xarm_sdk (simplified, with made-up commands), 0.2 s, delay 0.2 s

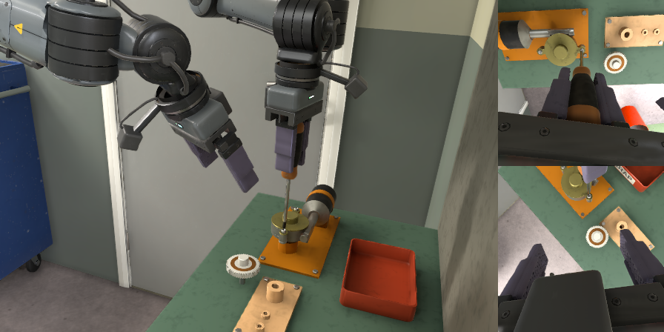R 272 -93 202, 27 44 -85, 85 -52 0, 94. L 348 -13 200, 0 1 -100, -21 -98 -1, 28. Base. Camera 505 -635 461, -32 86 -40, 93 36 5
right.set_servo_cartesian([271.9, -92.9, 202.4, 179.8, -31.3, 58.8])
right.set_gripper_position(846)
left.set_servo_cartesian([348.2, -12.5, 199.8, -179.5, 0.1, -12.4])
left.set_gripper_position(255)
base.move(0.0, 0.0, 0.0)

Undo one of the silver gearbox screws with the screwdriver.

right.set_servo_cartesian([272.2, -93.0, 202.5, 179.8, -31.4, 58.8])
right.set_gripper_position(850)
left.set_servo_cartesian([347.8, -13.4, 194.0, -179.5, 0.1, -10.3])
left.set_gripper_position(0)
base.move(0.1, 0.0, 0.0)
